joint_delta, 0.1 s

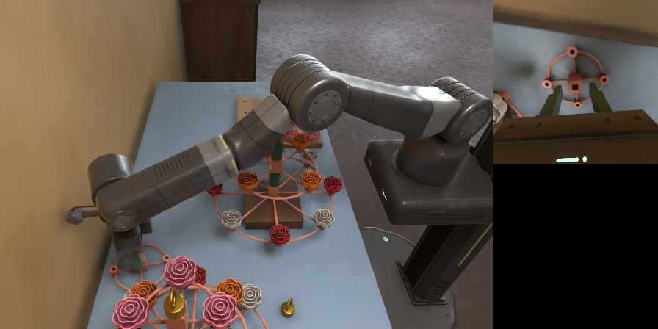R joints -22 78 26 0 76 9, 778 222 58, -1 1 -100, 22 -98 -1, 46. Torso joints 466. Base. Camera 571 662 727, -4 -73 -68, -100 4 2

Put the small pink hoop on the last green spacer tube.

R499514503497483502500 B500500500
